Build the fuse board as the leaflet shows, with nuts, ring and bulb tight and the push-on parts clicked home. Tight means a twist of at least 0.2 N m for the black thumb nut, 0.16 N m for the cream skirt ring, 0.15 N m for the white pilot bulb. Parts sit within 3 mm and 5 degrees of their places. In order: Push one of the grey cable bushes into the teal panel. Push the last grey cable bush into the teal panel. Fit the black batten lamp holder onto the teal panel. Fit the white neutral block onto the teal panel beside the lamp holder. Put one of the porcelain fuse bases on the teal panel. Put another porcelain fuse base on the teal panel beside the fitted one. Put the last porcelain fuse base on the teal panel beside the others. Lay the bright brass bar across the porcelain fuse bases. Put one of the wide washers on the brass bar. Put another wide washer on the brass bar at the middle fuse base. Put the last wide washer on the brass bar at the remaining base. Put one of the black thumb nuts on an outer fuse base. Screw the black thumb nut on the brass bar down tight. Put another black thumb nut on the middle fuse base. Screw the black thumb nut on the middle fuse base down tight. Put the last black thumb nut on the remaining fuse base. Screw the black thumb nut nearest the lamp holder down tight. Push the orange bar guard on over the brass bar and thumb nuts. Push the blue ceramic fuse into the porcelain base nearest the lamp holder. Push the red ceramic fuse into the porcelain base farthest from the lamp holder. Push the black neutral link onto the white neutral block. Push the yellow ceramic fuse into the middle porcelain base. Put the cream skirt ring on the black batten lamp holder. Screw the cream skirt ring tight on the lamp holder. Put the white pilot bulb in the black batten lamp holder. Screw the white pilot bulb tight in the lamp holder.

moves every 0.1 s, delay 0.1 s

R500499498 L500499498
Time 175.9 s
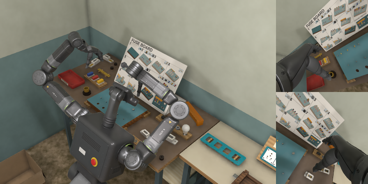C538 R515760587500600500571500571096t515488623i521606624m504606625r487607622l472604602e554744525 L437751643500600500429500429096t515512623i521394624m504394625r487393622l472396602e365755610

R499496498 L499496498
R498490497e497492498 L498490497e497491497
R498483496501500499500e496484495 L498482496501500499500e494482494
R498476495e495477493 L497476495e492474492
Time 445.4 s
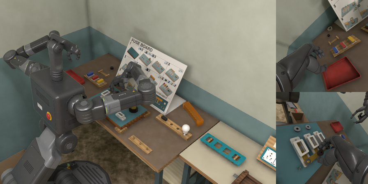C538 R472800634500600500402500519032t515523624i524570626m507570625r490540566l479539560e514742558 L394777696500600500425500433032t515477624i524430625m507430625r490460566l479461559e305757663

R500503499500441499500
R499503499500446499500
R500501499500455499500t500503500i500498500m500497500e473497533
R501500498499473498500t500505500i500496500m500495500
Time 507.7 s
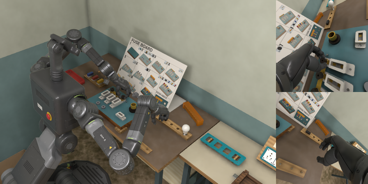C538 R530777542500600500575500566031t515524624i523569625m506570625r490540566l478539560e485759459 L481801623499600501401499517017t516469625i523438625m507436625r490459557l479459552e403729679

L501499503499532499500
L502499502500531499500e498517504
L502499502500531499500r499498499e500531505
L502499502499531500500
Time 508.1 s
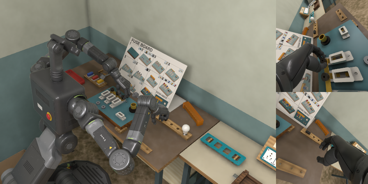C538 R530776542500600501575500566031t515524624i523569625m506570625r490540566l478539560e486759459 L481801624500600501419499558017t517470625i523438625m506437625r490458556l478458551e400730681

L502499503499534500500
L502499502500541500500
L502499502500548500500
L502499502499554500500t497485495i499507498m500506498e537518478
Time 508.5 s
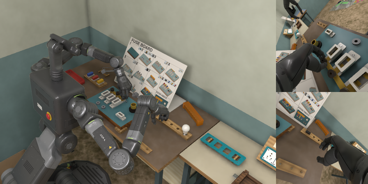C538 R530777542500600500575500566031t515524624i523569625m506570625r490540566l478539560e485758459 L481801624500600501459499591017t517469625i524438625m506437625r490457556l478458551e403743681

L502499501499557500500
L502499500499559500500e547504464
L502499500500560501500t496487496
L502499499500554501500
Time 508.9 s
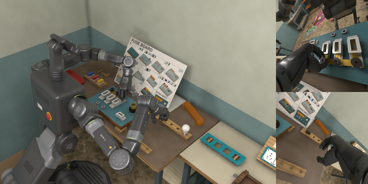C538 R530777542500600500575500566031t515524624i523569625m506570625r490540566l478539560e485759459 L481801624501600500539500592017t517469624i524437625m506436625r490457556l478458551e419749670

L501499499500545500500t496490497i499507498m500506498e531496466
L501499499500528500500t499496499i500503499m500502499
Lt500501500i500499500m500499500
Lt500501500
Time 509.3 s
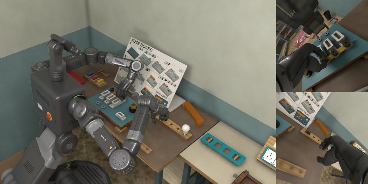C538 R531777542500600500575500566031t515524624i523569625m506570625r490540566l478539560e486759459 L481801624500600500580500560018t518469624i525436626m506435625r490457556l478458551e430748657

Lt499502500i499499500m500499500
Lt499503500i499498500m500498500
Lt499506500i500495500m500495500r500501501l500500501
Lt499505500m500494500r500502504l500502504
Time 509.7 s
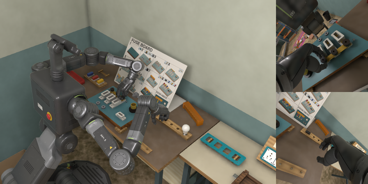C538 R531777542500600500575500566031t515524624i523569625m506570625r490540566l478539560e486759459 L482801624500600500580500560024t517472624i524433626m506433625r490457556l478458551e431748657

L498499500500497500500t499503500r500501503l500501503
L499497499500482500500t499501500m500495500r500501506l501502505
L499496499500466500500i499501500l501500503e481501522
L499497501500452500500t499500500m500496501r500500504l500500503e471501532
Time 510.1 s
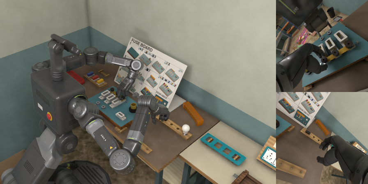C538 R531777542500600500575500566031t515524624i523569625m506570625r490540566l478539560e486759459 L482801624500600500569499572032t516476624i524429626m506428625r490459562l478460556e430748658

L498498502500443500500m500502500r500500502l500500502
L498499502499439500500m500503500r500500502e454499539
L498498501499441499500
L498498500499444499500l501500501e459485527
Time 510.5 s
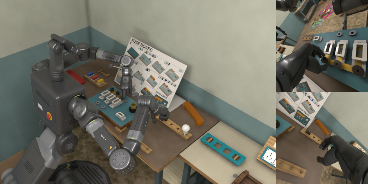C538 R531777542500600500575500566031t515524624i523569625m506570625r490540566l478539560e486758459 L482801624499600501498499600031t515476624i523431626m506429625r490459565l478460558e415748673

L498498499499448499500r500501501e466472519
L498498500499454499500
L498498500499463499500e485466504
L498500500499468499500
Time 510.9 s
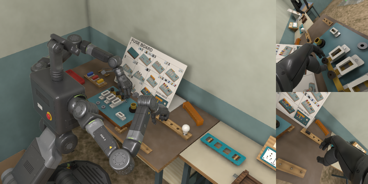C538 R531777542500600500575500566031t515524624i523569625m506570625r490540566l478539560e485758459 L481800624500600500434500575031t515476624i523431626m506430625r490460566l479460559e402738681

L499499501500469500500
L498499500500469500500e501480495
L498499499500469500500e501502500
L498499500500468500500e502523504
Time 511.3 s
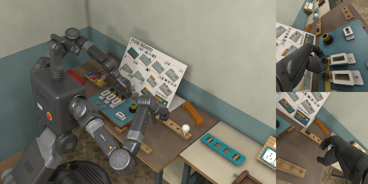C538 R531777542500600500575500566031t515524624i523569625m506570625r490540566l478539560e485758459 L481800624500600500408500540031t515476624i523431626m506430625r490460566l479460559e400727680

L499499502500467500500e506526502
L500499501500460500500
L500499499500453500500
L499499499500446500500e538501477
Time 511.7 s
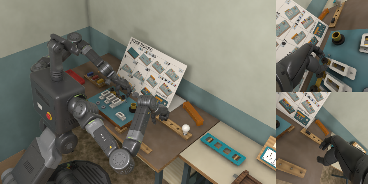C538 R530777542500600500575500566031t515524624i523569625m506570625r490540566l478539560e485758459 L481800624499600500401499489031t515476624i523431626m506430625r490460566l479460559e402735680

L499499499501442500500
L499501500501440500500e547503464
L499503499501440500500
L498503499500445501500e537500463
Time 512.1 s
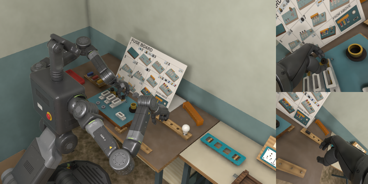C538 R531777542500600500575500566031t515524624i523569625m506570625r490540566l478539560e485758459 L481800624501600499440500420031t515476624i523431626m506430625r490460566l479460559e418736670

L498501499500453501500t500499500i500503500m500501500e529493467
L499499500501469501500t500496500i500507499m500505500
Lt500495500
Lt500495500i500506500m500505500
